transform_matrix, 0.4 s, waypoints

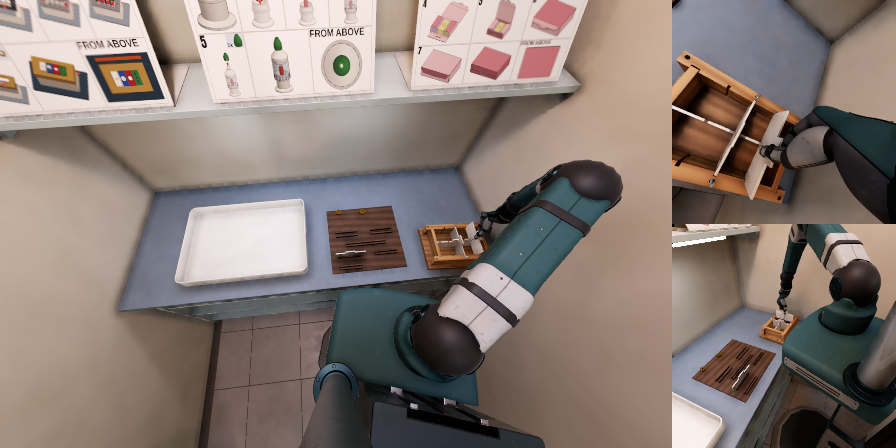R 505 -314 126, -48 -6 -87, 88 -8 -48, 0, tips 36 41 124, 20 44 119, 5 36 71. Base. Camera 4 185 964, 47 9 -88, 18 -98 0
matrix: 0.045 0.876 -0.481 0.505 0.995 -0.084 -0.060 -0.314 -0.093 -0.475 -0.875 0.126; gripper: 0.000; thumb: 0.036 0.041 0.124; index: 0.020 0.044 0.119; middle: 0.005 0.036 0.071
base: 0.000 0.000 0.000

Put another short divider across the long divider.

matrix: 0.046 0.875 -0.483 0.507 0.994 -0.088 -0.064 -0.311 -0.099 -0.477 -0.873 0.107; thumb: 0.035 0.043 0.123; index: 0.020 0.042 0.117
